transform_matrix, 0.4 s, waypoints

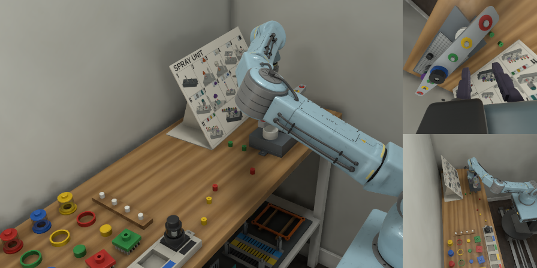R 584 -233 169, 1 0 -100, 53 85 0, 37. Base. Camera -19 835 807, 53 -66 -53, -79 -61 -4
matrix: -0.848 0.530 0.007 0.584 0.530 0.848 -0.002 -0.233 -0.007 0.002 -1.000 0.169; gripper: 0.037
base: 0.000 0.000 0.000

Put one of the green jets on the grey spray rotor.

matrix: -0.999 -0.033 0.003 0.604 -0.033 0.999 -0.007 -0.202 -0.003 -0.007 -1.000 0.155; gripper: 0.025
